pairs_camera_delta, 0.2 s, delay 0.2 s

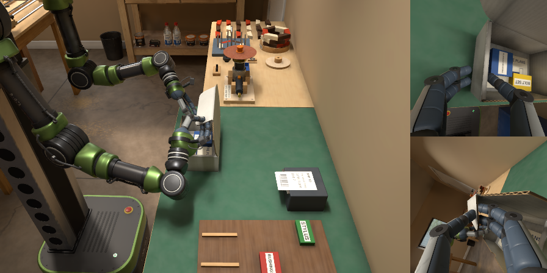R -5 -43 1021, 50 -54 67, 49 82 30, 0, tips 0 -11 143, 12 5 144, -12 2 144. L -53 -85 1273, 51 81 29, -5 37 -93, 26, tips 0 22 145, 12 -21 147, -12 -21 147. Base. Camera 813, -3 -77 -64

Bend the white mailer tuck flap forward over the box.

R: position x=-4 y=-11 z=-10 rotation rx=+1.0 ry=-17.5 rz=+21.0 grip=+4 thumb thumb_x=+0 thumb_y=-4 thumb_z=+0 index index_x=+0 index_y=+4 index_z=+0 middle middle_x=+0 middle_y=+4 middle_z=+0 | L: position x=+0 y=+0 z=+0 rotation rx=+0.1 ry=+0.0 rz=+0.0 grip=-3 thumb thumb_x=+0 thumb_y=-3 thumb_z=-1 index index_x=+0 index_y=+0 index_z=+0 middle middle_x=+0 middle_y=+0 middle_z=+0 | base forward=+0 left=+0 turn_left=+0.0
